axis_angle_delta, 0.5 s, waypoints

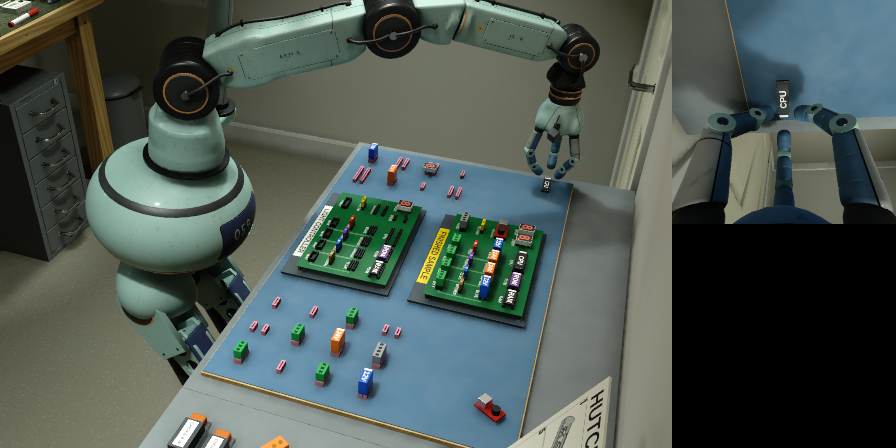R 616 280 909, -1 -1 -100, -85 52 1, 28, tips 0 -22 147, 19 11 147, -19 11 147. Base. Camera 677 -1129 1684, -29 78 -56, 94 35 1

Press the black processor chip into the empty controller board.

position: 0.1 0.2 -0.8; rotation: 0.15 -0.20 0.97 2.3; gripper: 2.8; thumb: 0.0 0.0 0.0; index: 0.0 0.0 0.0; middle: 0.0 -0.1 0.0
base: 0.0 0.0 0.0
